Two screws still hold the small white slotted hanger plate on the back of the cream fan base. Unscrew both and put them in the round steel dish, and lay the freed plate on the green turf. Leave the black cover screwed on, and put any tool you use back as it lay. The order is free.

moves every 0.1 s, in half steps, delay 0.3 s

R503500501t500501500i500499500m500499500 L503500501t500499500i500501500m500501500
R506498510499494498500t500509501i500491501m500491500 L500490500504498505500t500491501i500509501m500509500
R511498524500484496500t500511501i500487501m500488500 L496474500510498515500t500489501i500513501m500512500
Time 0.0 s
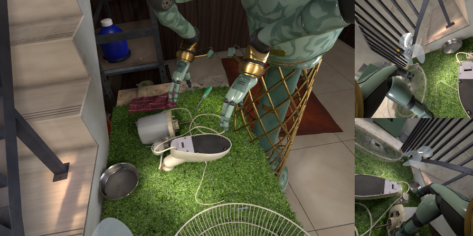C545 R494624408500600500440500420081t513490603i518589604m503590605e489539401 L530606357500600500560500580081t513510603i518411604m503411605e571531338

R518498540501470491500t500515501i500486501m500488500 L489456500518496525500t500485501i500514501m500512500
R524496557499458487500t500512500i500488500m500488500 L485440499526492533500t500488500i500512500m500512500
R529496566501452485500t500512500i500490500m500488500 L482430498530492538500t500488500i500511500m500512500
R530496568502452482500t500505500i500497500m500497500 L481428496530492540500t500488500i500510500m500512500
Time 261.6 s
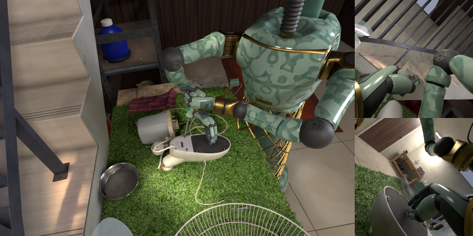C545 R519660379506586449542452423007t512530604i518550605m504550605e489586401 L497611396439494579579508561000t530443588i515469552m505469550e574605335

L479508478521414498500e456556603
L487510482516438498500
L498506488511468500500
L502504495504494500500
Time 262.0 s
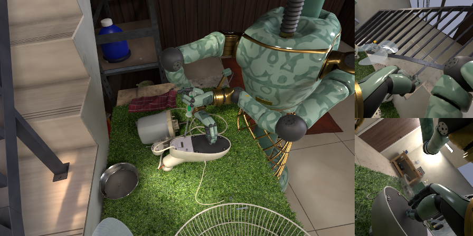C545 R519660379506586449542452423007t512530604i518550605m504550605e489586401 L491610390407486533534500594000t530443588i515469552m505469550e565615352

L503504503500518500500
L508506510496538500500
L513506517491556499500
Rt500478503 L519508523487570501500e530440422
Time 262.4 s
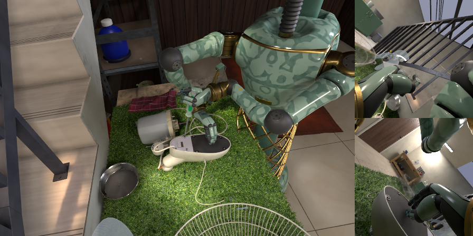C545 R518660378507586449542452423007t513530603i518550605m504550605e489586401 L491610389405486526527497596000t530443588i515469552m504469550e564616354

L522506519487576501500e529414429
L522506513489572498500e532430445
Rt499478503 L522508513489564498500
Rt499479503 L520506514489558498500
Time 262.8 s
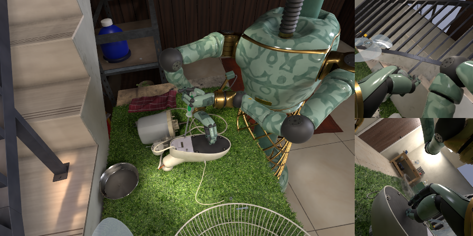C545 R518660378507586450542452423007t513530603i518550605m504550605e489586401 L495611394429490569569506572000t530443588i515469552m504469551e570603339

L521504509491552499500
L515506501493542498500e522528490
L512508498493534498500e501486497
Rt499480503 L511506502493532498500e478444509
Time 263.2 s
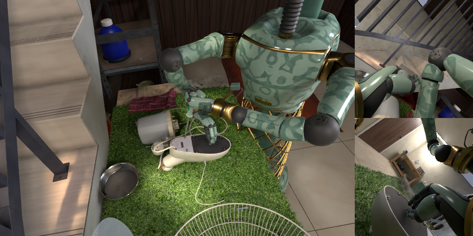C545 R518661378507586449542452423007t513531603i518550605m504550605e489586401 L501612397466497594594510534000t530443588i515469552m504469550e577601332

L513506506493538498500
R498510501 L518506502491554499500
L523508498489568498500
R498512501 L526508494489564498500
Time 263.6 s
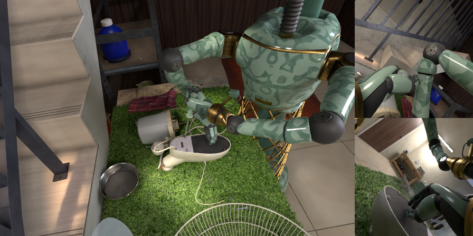C545 R518661378506586449542452423006t513531603i518550605m504550605e489586401 L504613397491503600599511509000t530443588i515469553m504469551e574593334

Rt500481503 L518506495492548497500
L510504498497528497500
R498512501
Rt500481504
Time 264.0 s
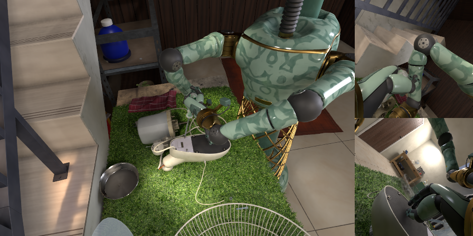C545 R518661378506586450542452423006t513531603i518550605m504550605e489586401 L509614395533512594594509466000t530443588i515469553m504469551e564589344

hold
Rt500481504 L503504503
L503508503
L502510506502498499500
Rt500479502 L492508507508476499500
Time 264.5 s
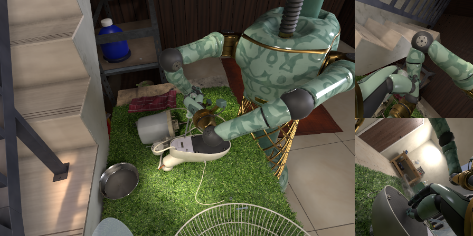C545 R518661379506586450542452423005t513532604i518550605m504550605e489586401 L510614395536512592592508462000t530443588i515469553m504469551e563589345

L485508510513454499500
L483506506514452497500
R497514499t500479503 L484508508511458496500
L485508506512460498500
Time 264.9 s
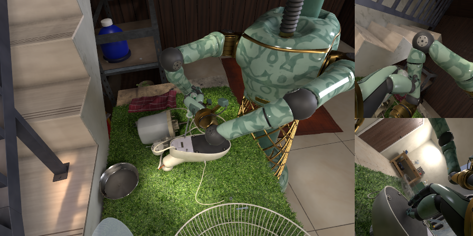C545 R518660379506586449542452423006t512531604i518550605m504550605e489586401 L508614396523511597596510476000t530443588i515469553m505469551e567588340

L484508504512460498500e533566474
Rt501478503 L481506501514458497500e540594482
L485506501512464498500e537604496
L493508503510474498500e522570507
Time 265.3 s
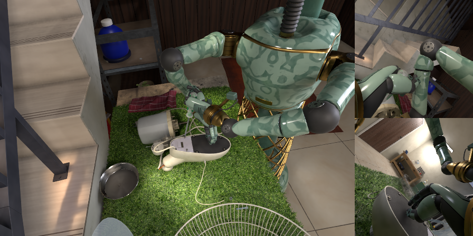C545 R519661379506586449542452423006t512531603i518550605m504550605e489586401 L504613397490504599599512509000t530443588i515469552m505469550e575596333

L493508505510478498500e500516506
L490508502510476498500e487490505
L491508504508476499500e484492508
L490508502508476499500
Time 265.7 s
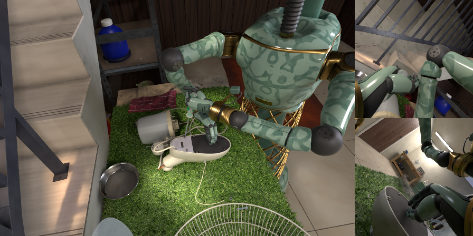C545 R519661378506586450542452423007t512531603i518550605m504550605e489586401 L501612397466499594594510534000t530443588i515469552m505469550e579608332

L489508498510476498500
Rt502478503 L489508498510476498500
L489510500508476499500
Rt502479503 L488508496510472498500
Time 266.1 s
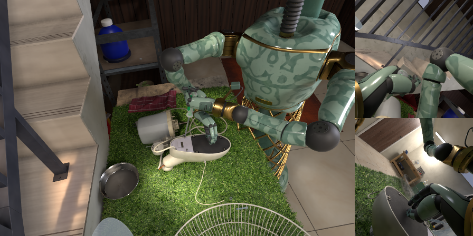C545 R519661379506586449542452423006t512531603i518550605m504550605e489586401 L499612396450496587586509550000t530443588i515469552m505469550e576605334

L479506489517442500500
L471506481522410500500e448564588
L477508479521410498500
L485510482516428498500
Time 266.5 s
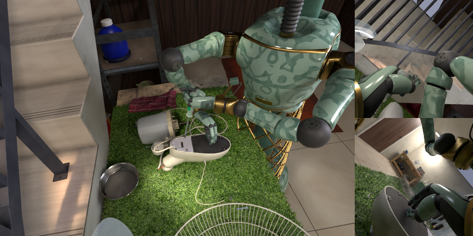C545 R519661379506586449542452423006t512531603i518550605m504550605e489586401 L496611394432492573573507568000t530443588i515469552m505469550e571607339

L496506489511458500500
L500504494506486500500
L500504500502512499500
Rt502479504 L508504505498532501500
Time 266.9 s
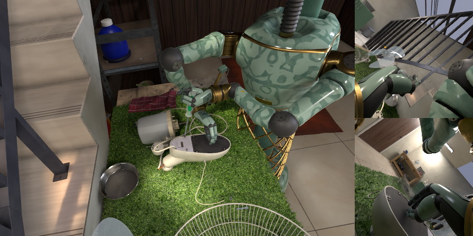C545 R518661379506586449542452423006t512531603i518550605m504550605e489586401 L491610389404486523524497597000t530443588i515469552m505469550e563616356

L515506516492552501500
L517508523487566501500e533452423
L523508521487574501500e530426428
Rt501478503 L523506515489576498500e537436439
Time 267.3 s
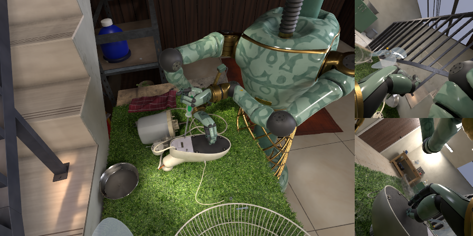C545 R518661379507586449542452423005t513532603i518550605m504550605e489586401 L492610390408487537537499593000t530443588i515469552m504469550e566613348

Rt501477503 L524508512489568498500
L523506510489558500500
Rt500476503 L521504509491552499500
L516506502493544498500e521514488
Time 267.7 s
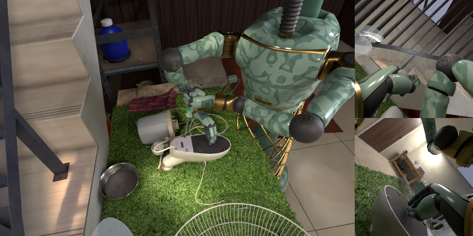C545 R518661379507586449541452423005t513532604i518550605m504550605e489586401 L497611395441492580580507560000t530443588i515469552m504469550e574601334

L514506497493536498500
Rt500475503 L513506501493534498500
L513506506493538498500
L517506504491550499500
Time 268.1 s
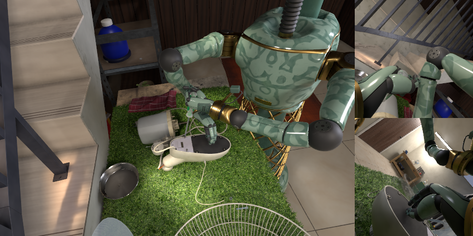C545 R518661379506586450542452423006t513532604i518550605m504550605e489586401 L502612396473499596596510527000t530443588i515469552m504469550e577601331

Rt500474502 L523508500489564500500
L525508497489564498500
L521506494490554497500
R498512501t499474503 L514504497495536498500
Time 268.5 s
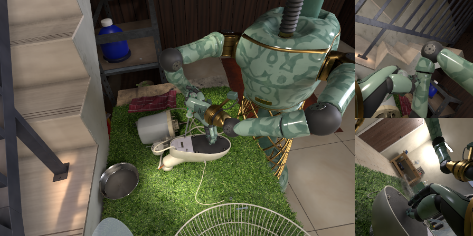C545 R518661378506586449542452423006t513531604i518550605m504550605e489586401 L506613396505506600599511494000t530443588i515469553m504469551e569588338

L507504502
Rt499475503
hold
Rt499476503
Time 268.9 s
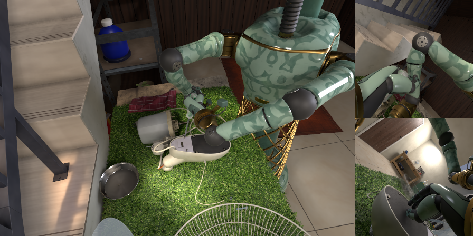C545 R518661378507586450541452423007t513531603i518550605m504550605e489586401 L510614394536513592592508463000t530443588i515469553m504469551e563589345

L501506504
L500510506501502497500
Rt500477503 L495510508506484498500
L485506510512458498500
L481506507514450497500
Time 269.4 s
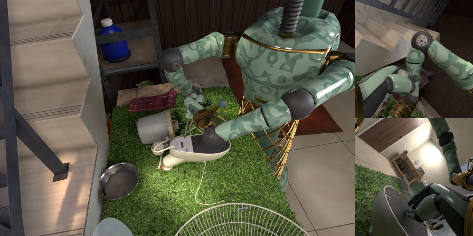C545 R519660378506586449542452423007t512530603i518550605m504550605e489586401 L510614395536513592592509462000t530443588i515469553m504469551e563589345

L485506506512456498500
L487506505512460498500
L485508506512460498500
L482508505512460498500e535582480
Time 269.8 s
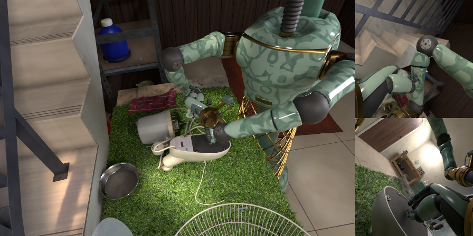C545 R519660379506586449542452423007t512530604i518550605m504550605e489586401 L506613396508508599599511491000t530443588i515469552m505469550e571589336

Rt501478503 L486506508512464498500e532592494
L490504506512472498500e505530502
L487506501509476496500e485480506
L487508499507474497500
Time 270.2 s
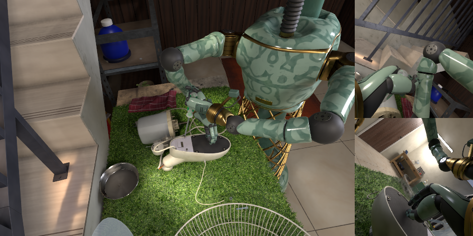C545 R519660379506586449542452423007t512530604i518550605m504550605e489586401 L502612397478502597597511522000t530443588i515469552m505469550e578604332

L492508501508474499500
L491510499508476499500
L489508500508476499500
L490508497510476498500
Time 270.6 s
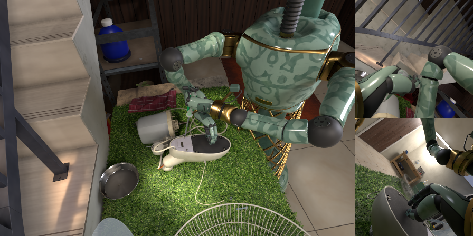C545 R519660379506586449542452423007t512531604i518550605m504550605e489586401 L500612397460498591591509540000t530443588i515469552m504469550e575600333

L489508498510476498500
L487510501507474497500
L481508495513452499500e471534537
L473504485520418501500e455566573
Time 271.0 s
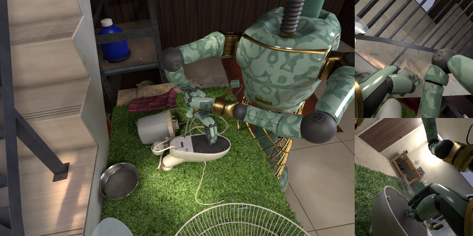C545 R519660378506586449542452423007t512531604i518550605m504550605e489586401 L498611396444494583582508556000t530443588i515469552m504469550e572599335

L477506479522408500500e453574595
Rt501477502 L483510479518420497500e463556593
L490508485514448497500
L497504493508478499500
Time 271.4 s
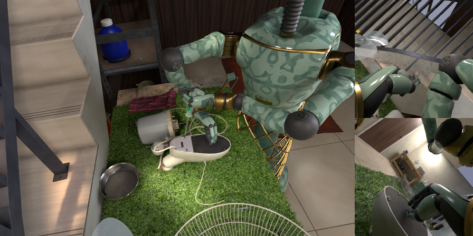C545 R519660378506586450542452423007t512530604i518550605m504550605e489586401 L492610392414488550550502587000t530443588i515469552m504469550e564609348

L504504499503504501500
L507504506498526501500
L512506515494546500500
L516506520489562500500e530458428
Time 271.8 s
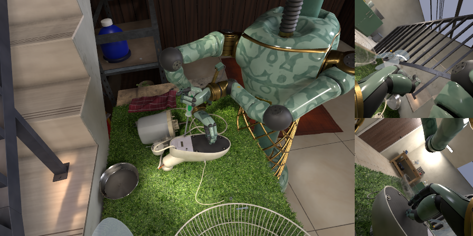C545 R518661379506586449542452423007t513531603i518550605m504550605e489586401 L490610389403487521522496597000t530443588i515469552m504469550e562612355

Rt500478503 L521506520487572501500
Rt500478504 L521508520487576499500
Rt500479504 L523506515489570498500
L523506510491560499500
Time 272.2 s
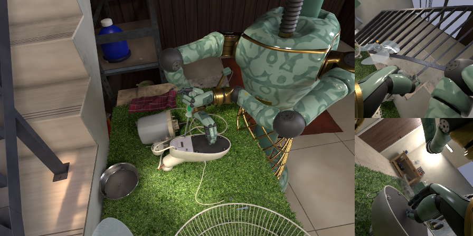C545 R518661378507586449541452423007t513531603i518550605m504550605e489586401 L493610393418489557557502582000t530443588i515469552m504469550e568604341

L521504511491556499500e536522476
L520504507491548499500e528528485
L515508501491538499500e505496496
L511506500493534498500
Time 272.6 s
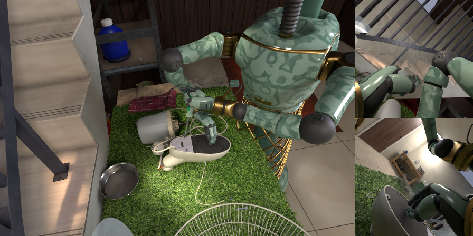C545 R518661378507586450541452423006t513532604i518550605m504550605e489586401 L499611397456495590589508544000t530443588i515469552m504469550e576601332

Rt499477503 L513506501495536498500
L516506502493544498500
L522506500489560500500
L523506498489566498500
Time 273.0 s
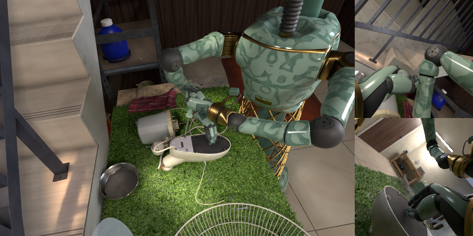C545 R518661378506586449542452423006t513531604i518550605m504550605e489586401 L503612397483502599598510516000t530443588i515469552m504469551e575594333

Rt500476502 L521506494490558497500
L518506497493542498500
hold
Rt499476503
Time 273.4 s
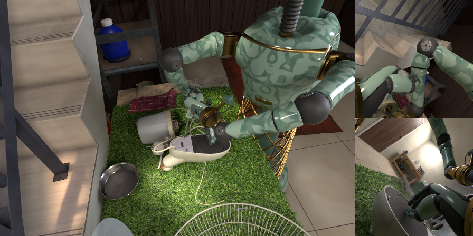C545 R518661379507586450542452423006t513531604i518550605m504550605e489586401 L508613395524510596596509475000t530443588i515469553m504469551e565588343

Rt499476503
R498514501
hold
Rt500477503
L501504502
